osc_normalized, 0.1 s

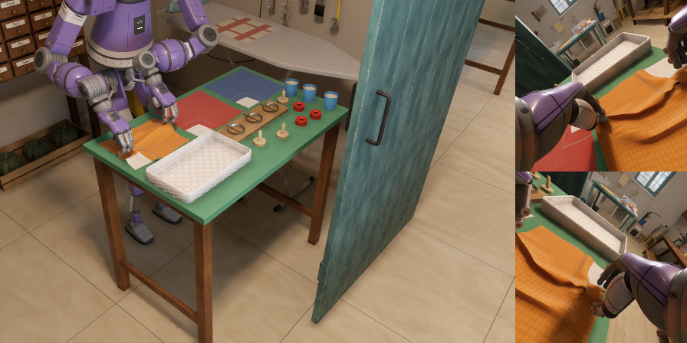R 325 -343 842, 0 0 -100, 100 2 0, 37, tips 15 21 124, 21 73 125, 4 73 126, -12 73 121. L 320 -146 855, 0 0 -100, -100 -2 0, 0, tips 12 -59 117, 21 -48 122, 4 -66 125, -12 -57 122. Base. Camera 1549 -1184 1853, -47 63 -61, 77 63 5

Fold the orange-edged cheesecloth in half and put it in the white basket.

[0.000, -0.010, -0.014, 0.000, 0.000, 0.000, 0.22, 0.000, 0.000, 0.000, 0.000, 0.000, 0.000, 0.000, 0.000, 0.000, 0.000, 0.000, 0.000, 0.000, 0.000, 0.000, 0.000, 0.000, 0.000, 1.00, 0.000, 0.000, 0.000, 0.000, 0.000, 0.000, 0.000, 0.000, 0.000, 0.000, 0.000, 0.000, 0.000, 0.000, 0.000]
